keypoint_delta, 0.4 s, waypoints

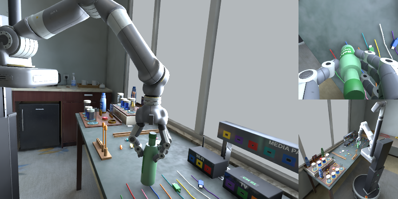R 24 281 580, 3 100 0, 100 -3 -4, 47, tips 0 -33 176, 30 23 177, 0 37 178, -30 21 176. Base. Camera 421, 1 15 99, 100 -8 0

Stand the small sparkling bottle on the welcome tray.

R440469651517500486485501514t500515496i500496499m500485497r500497499 B500500500
